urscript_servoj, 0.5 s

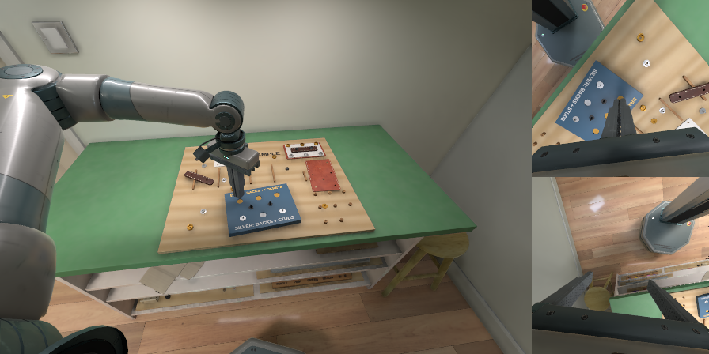R joints 17 109 11 120 -59 104 -147, 347 -493 319, 0 0 -100, 0 100 0, 128. L joints 99 42 -102 119 93 -81 56, 522 186 71, 0 0 -100, 34 94 0, 3. Torso joints 615. Base. Head 12 44. Camera 134 16 544, 70 15 -70, 22 -98 0
servoj([0.2974, 1.9011, 0.1969, 2.0898, -1.0285, 1.8219, -2.5694]) # right
rq_move(0) # right
servoj([1.7315, 0.7366, -1.7793, 2.0775, 1.6241, -1.4215, 0.9784]) # left
rq_move(249) # left
set_torso([0.615])
set_base([0.000, 0.000, 0.0000])
set_head([0.2173, 0.7728])

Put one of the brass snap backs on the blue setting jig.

servoj([0.2983, 1.9006, 0.1966, 2.0898, -1.0286, 1.8224, -2.5694]) # right
servoj([1.6846, 0.7337, -1.7975, 2.0717, 1.5699, -1.3938, 0.9826]) # left
rq_move(255) # left
set_base([0.000, 0.000, -0.0003])
